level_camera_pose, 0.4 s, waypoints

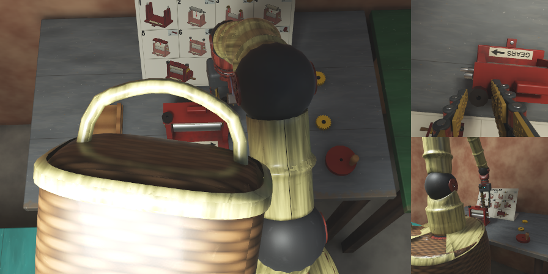R 53 1245 622, 1 100 0, -99 1 -16, 35. Base. Camera 1414, 0 92 39, 100 0 0
R513811405501600500401501484035 B500500500

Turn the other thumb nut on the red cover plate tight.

R513811406501600500453500412035
